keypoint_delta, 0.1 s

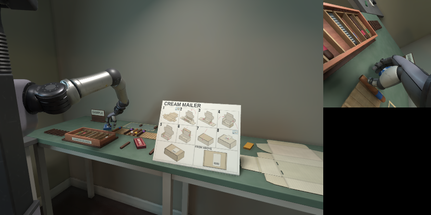R -344 363 1120, 0 100 0, -93 0 37, 22, tips 13 22 104, 20 56 106, 5 57 105, -9 34 55. Base. Camera 411, 0 20 98, 100 -1 0

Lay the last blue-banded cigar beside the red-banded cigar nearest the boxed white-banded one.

R506506498504500498496500501t500500500i500500500m500501500r500500500 B500500500
